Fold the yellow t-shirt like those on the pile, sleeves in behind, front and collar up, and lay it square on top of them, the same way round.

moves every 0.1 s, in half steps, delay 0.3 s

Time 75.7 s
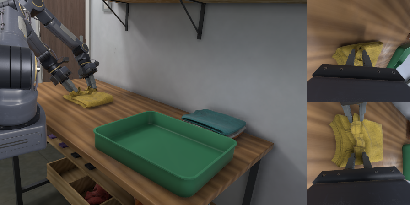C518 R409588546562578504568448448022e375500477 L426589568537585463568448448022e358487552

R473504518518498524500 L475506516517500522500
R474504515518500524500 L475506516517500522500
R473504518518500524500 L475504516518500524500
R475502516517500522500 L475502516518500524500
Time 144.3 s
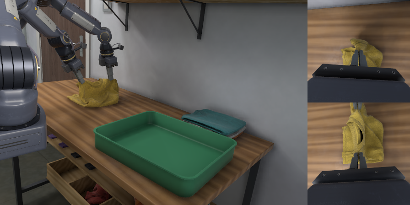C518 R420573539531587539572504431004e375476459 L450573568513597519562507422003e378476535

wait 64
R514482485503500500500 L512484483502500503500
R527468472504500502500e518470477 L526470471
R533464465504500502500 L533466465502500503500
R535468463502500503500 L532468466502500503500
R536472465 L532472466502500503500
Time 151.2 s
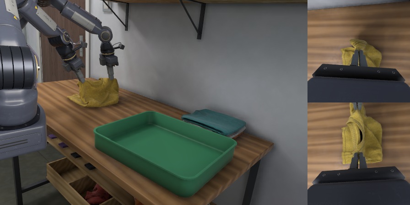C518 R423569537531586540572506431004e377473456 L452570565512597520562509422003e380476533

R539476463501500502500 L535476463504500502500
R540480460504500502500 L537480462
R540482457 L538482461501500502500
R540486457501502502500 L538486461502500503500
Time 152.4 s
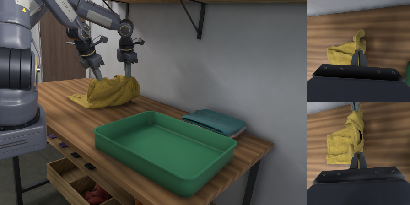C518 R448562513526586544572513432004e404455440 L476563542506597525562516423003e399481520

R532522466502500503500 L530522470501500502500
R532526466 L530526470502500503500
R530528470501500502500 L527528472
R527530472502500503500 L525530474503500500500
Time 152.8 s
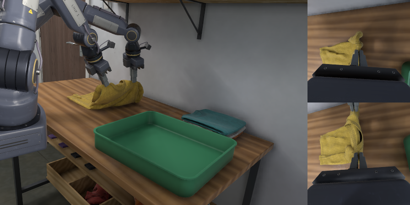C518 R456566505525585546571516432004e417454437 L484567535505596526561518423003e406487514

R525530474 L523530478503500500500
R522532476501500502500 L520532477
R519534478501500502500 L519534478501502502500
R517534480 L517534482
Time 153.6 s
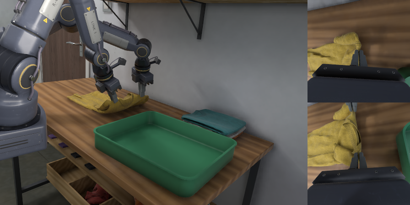C518 R467580495523585548571519432004e442460435 L494581526502596529560522423003e418501506

R507526490503500500500 L506526491501500502500
R507526492 L504526495501500502500
R505524494 L504524495
R500512497 L500514497
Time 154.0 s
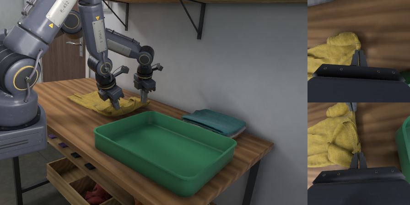C518 R469587492522585549571521432004e451465435 L496588523501595530560523424003e421507504

hold
R497498500 L497498500
hold
hold
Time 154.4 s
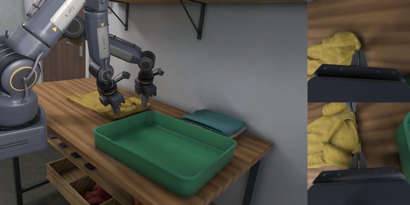C518 R470590491522584549571521433004e455467435 L497591523501595531560524424003e422510503

hold
L496498501
R498500501 L494498502
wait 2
R497498500
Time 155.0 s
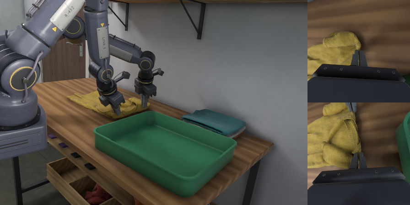C518 R470591492522584549571521433004e455468436 L497591523501595531560524424003e422510503

hold
R500498497 L502498496
R506498491498498501500 L507498490
R510498487 L514500485
R513500488 L515500484
R510500490499500498508 L512500486500500500510
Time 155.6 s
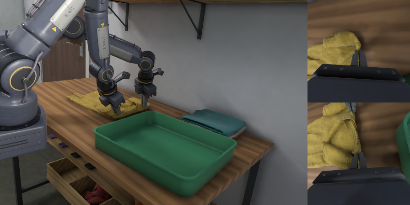C518 R471591491521585549571521433004e456468435 L498591522501595530560524424003e422511502

hold
hold
hold
R497500500
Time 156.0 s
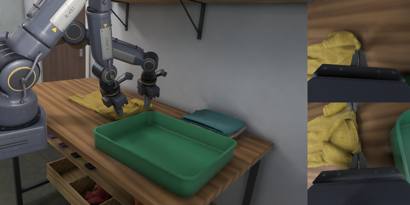C518 R474591489521585548571521433004e457468433 L500592519500595530560524424006e424516499

hold
R499500498500500500506 L497498500500500500505
R500502497 L500502497
R502504496 L501504494
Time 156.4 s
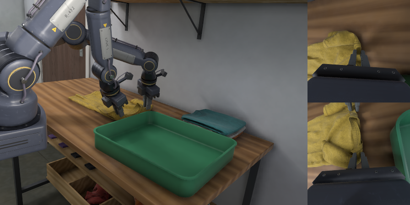C518 R473591489521585548571521433012e457468433 L500592519500595531560524424013e424515499

R502506496 L501506494
R500504497499500498500 L499504496499500498500
R502500496496500495500 L499502496496500495500
R505500494494500492500 L505500494493500490500
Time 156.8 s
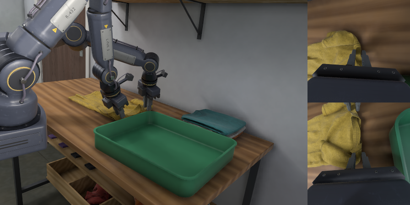C518 R474592488521585548571521433018e458469432 L501593519500595531560524424018e425517499

R509502488490500490500 L512504486489500488500
R514504485488500487500 L517506482488500487500
R515504484486500485500 L518506481486500485500
R515502484488502487500 L517504482488500487500
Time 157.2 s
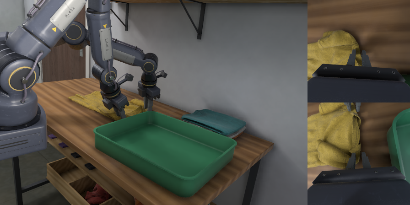C518 R476593486525586545572514432018e455468436 L503594517506596526561517423018e424515500

R515498484492500489500 L516500481490500490500
R510494487495500494500 L512494483
R502486493 L504488489
R494480499499500498503 L496482495499500498503
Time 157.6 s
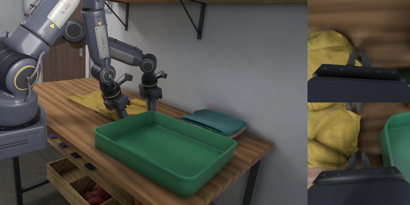C518 R479593483533587537573502432018e448467443 L507595513514597517562505422018e423515502

R493476500500500500503 L494474499
R493472500500500500500 L492472499500500500504
R493468500 L492472499
R493468500500500500506 L490472500500500500506
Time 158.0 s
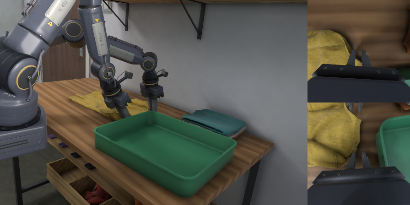C518 R479590482534587536573500431018e445464442 L508591511515597516563503422018e423513502

R493470500 L490472500
R494472499499498498504 L489474498500502500500
R496476501497496500500 L488480497501504502500
R497482500494492499500 L486484498501508502500
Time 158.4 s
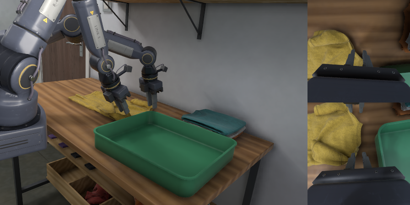C518 R478584482534587536573501431021e439460438 L506586511515597516563503422024e421508502

R498484501493484498500 L484486502501514502500
R497484502493480498500 L479486506500518503503
R498484501492480499500 L476486508500518503500
R497484500490480497503 L471486512501520504504e482480529
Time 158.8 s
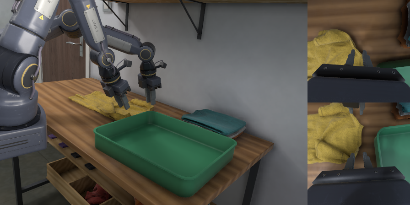C518 R478579482532588536577498437025e436458435 L504582511515598516557505418024e419503504

R498484501490478497500 L466486515501520504500
R500484503490478497504 L463488518501520504500
R500486500490480497500 L461488522500520503500
R498486501492480499500 L455488527500520503500
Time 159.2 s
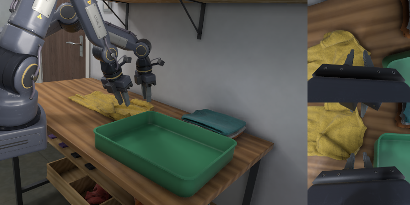C518 R478576483528590535586493450028e435456431 L498580514515598514545506411028e415498509

R501484504492478499500 L450488530501520504500
R502486503489478498500 L447488533501520504503
R502488503489478498503 L442488536499520506500
R502488503490478497500 L437490543499520506500
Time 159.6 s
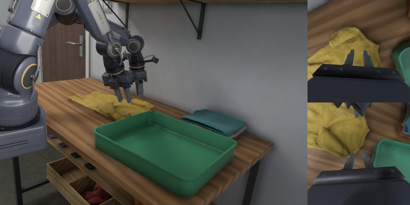C518 R479573483523592532593489465029e436456428 L489577519514598512531507405028e408491516

R502488503490478497500 L435492544501520504500
R505488504490478497500 L431490547501522504500
R506490505490478497500 L427490550501522504500
R506492505492478499500 L427492553501520504500
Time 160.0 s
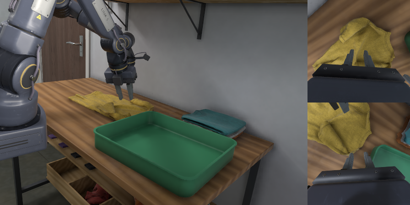C518 R480571484520594529597485482032e437456427 L477576528513599510516508402031e398484524

R505492504492478499503 L424494555501518504500
R508492504490478497500 L422494556501518504503
R508492504490480497500 L421494557501520504500
R509494506492480499504 L421494557501520504500e435492534
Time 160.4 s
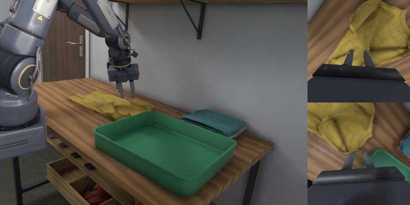C518 R481569485517595525599483499032e440457426 L461574539511599509500509400031e385479532

R509494506492480499500 L421496557501518504500e436494531
R509496506492482499500 L420496560501516504500
R509496506492482499500 L423496558500516503500
R511496504493482498500 L423496558500516503500
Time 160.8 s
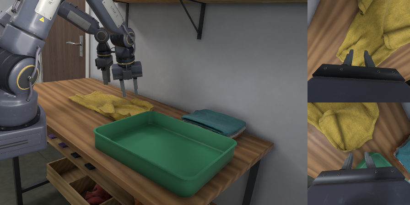C518 R484568486514597521597482516036e442458427 L444573552510599508485510402034e371476538

R511496504493484498500 L427498555501514504500
R510498503494486499503 L430498550501514504500
R510498503494486499500 L430498550500514503500
R510498503494486499500 L436498548500512503503
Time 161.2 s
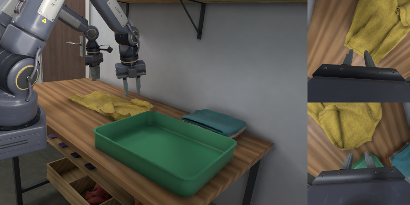C518 R486568488513598517594482529036e444459429 L428573564508599507474509404034e358474541

R508498504494488499500e502506516 L443498543501510502500
R508498504494490499500e502504516 L447498540501510502500
R507498502496492498500 L454498535501508502500
R506500501497494500500 L466498525501506502500
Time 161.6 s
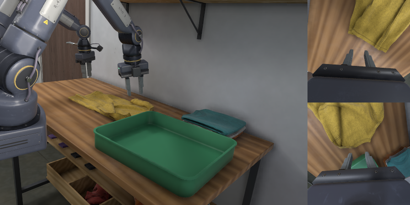C518 R488568489512598514591484539039e445461431 L414573575507600506465508407036e349474543

L483498510
hold
hold
hold
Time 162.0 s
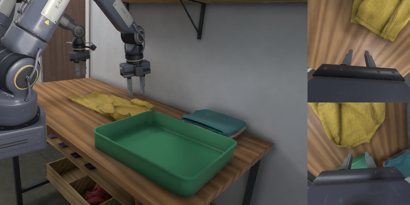C518 R489568490511599512589484544039e446461432 L407573581507600506460509409037e345474543

hold
R499498496 L500498497
hold
L500498497
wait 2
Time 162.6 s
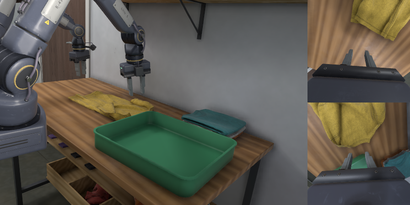C518 R489568489511599512589484544039e446461432 L407573581506600507460509409037e345474543

R488500511500502500500 L512500496498502501497
R479504526498504501500 L526504495498506501500
R472506536497506502500 L539506495500508503500
R467508540498508504500 L542506496500508503492
R463510543498508504500 L547506492498510501500
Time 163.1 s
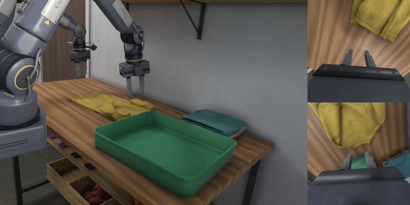C518 R487568492511599511589485542039e446462434 L410573580506600505458507409034e347475544

R462512546496508505500 L550508493498512501495
R459514549495510506500 L551510491498514504500
R461516547495512506497 L550512493498514504495
R464516545496512505500 L546512495500512503500
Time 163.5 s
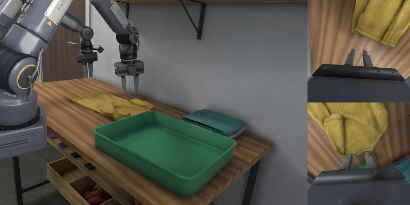C518 R480570502509599508592489537039e443464443 L420575579505600504452506413021e355479547

R463518543496512505500 L545514493498514501495
R465520539496512505500 L542516493497514502500
R469522536495512506500 L538514494498514504497
R473522530495510506500 L534514495498514504500
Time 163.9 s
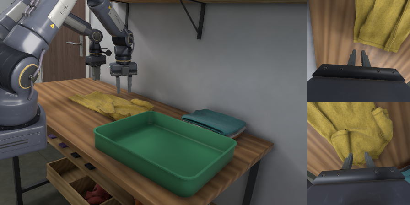C518 R472574512505600504595494529036e441469453 L430578578502600502443503418011e364485549

R475522526496510505500 L528514494498514501500
R480520520 L522516496500508500500
R485520516 L518514497
R488520514 L515514496
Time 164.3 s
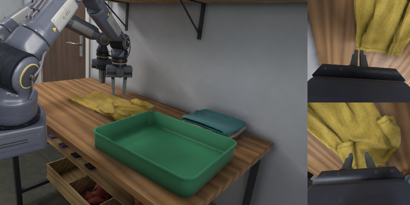C518 R466579519501600500598499521036e439474461 L438582578500600500434500424005e371491551

R488520511 L513512498
R493516508 L509512498
R495514504e495514514 L506508498
R497506500e494508509 L503504498
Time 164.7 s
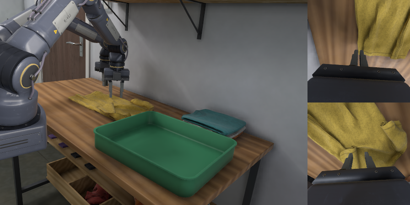C518 R463584523501600500598499521036e438478465 L441585577500600500434500425005e375494551

L500500497
R499498498
hold
R498500497
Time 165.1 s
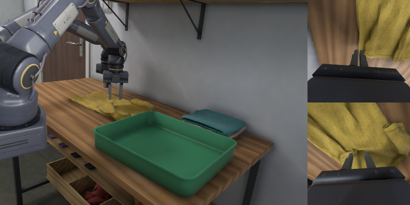C518 R462586524501600500598499521036e437479466 L442587577500600500434500425005e376495551

R493504490498498501500
R486506485498496501500
R482512483501492502500
R481514484501492502500
R489518488500494500500
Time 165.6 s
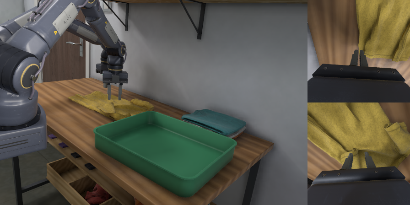C518 R461587522500600499598500522036e437479466 L442587577500600500434500425005e376495551

R496520495
R500522497
R500520497
R500518497
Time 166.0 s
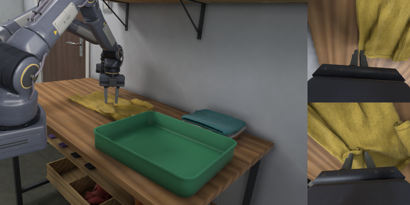C518 R458591520500600500596500526036e437479466 L442587577500600500434500425005e376495551

R499514498
R499508498
R499502498500500500493
hold
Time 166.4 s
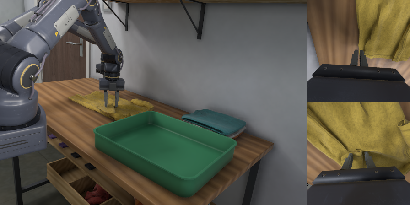C518 R458595520500600500596500526036e438481468 L442587577500600500434500425005e376495551

R498498497500500500490
R495498496
R495498496500500500492
hold
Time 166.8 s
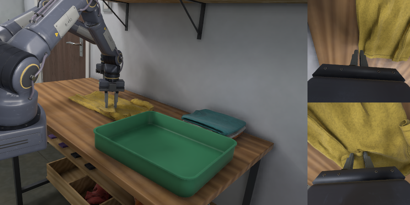C518 R458595520500600499596500526026e438482468 L442587577500600500434500425005e376495551

R496498498501500502496
R495500496
R495500496500500500495
R495498496
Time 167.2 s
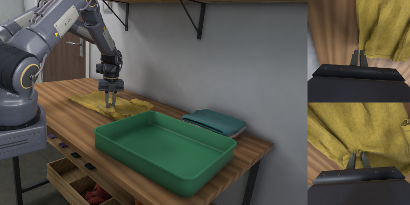C518 R457595520499600500596501526015e438481468 L442587577500600500434500425005e376495551

R495498496500500500497
hold
R496500498
R495500496
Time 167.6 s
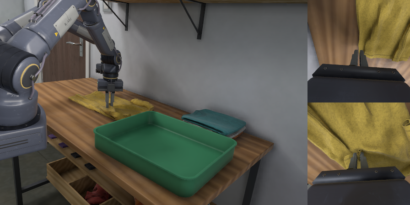C518 R456595520499600499596501526005e437481468 L442587577500600500434500425005e376495551

R495498496
hold
hold
hold
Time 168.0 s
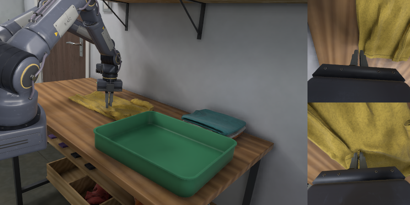C518 R456595520499600500596501526005e437481468 L442587577500600500434500425005e376495551

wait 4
R503494498502502499500
R506486498502504499500
R509478498500506500500
R510474497500506500500
R513474498502506499500
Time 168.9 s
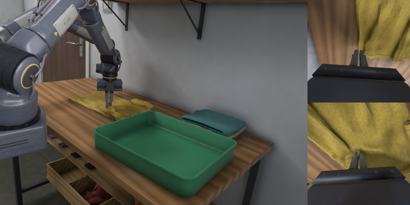C518 R456594520500600500597500525005e437480467 L442587577500600500434500425005e376495551

R510476497502506499500
R509478498500506500500
R509482498500506500500
R506490498
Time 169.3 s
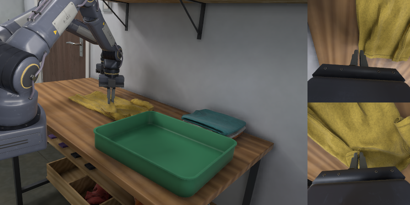C518 R459589520500600501598500520005e437478465 L442587577500600500434500425005e376495551

hold
R499498498
hold
R499500498
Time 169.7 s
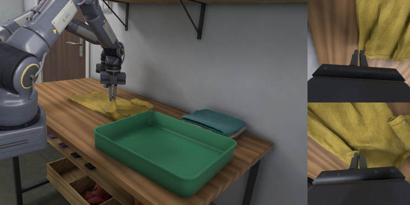C518 R460587520500600500598500518005e437477464 L442587577500600500434500425005e376495551

R502506503500496500500
R508514507500492500500
R510520510499490498500
R511522512499488498500
R510520510500490500500
R509518508501492502515
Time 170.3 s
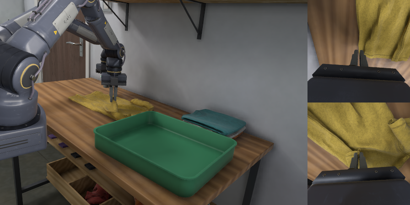C518 R461589522500600500597500523005e438480466 L442587577500600500434500425005e376495551

R504510505
R500502500502498499500
hold
R500498497500500500510
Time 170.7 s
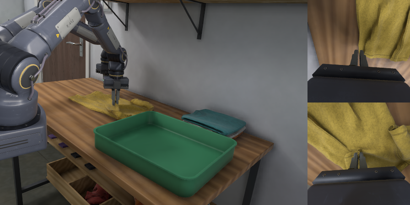C518 R463593524500600500596500528013e441483468 L442587577500600500434500425005e376495551

R502498499
R503496500500500500504
R506494501
R508492501
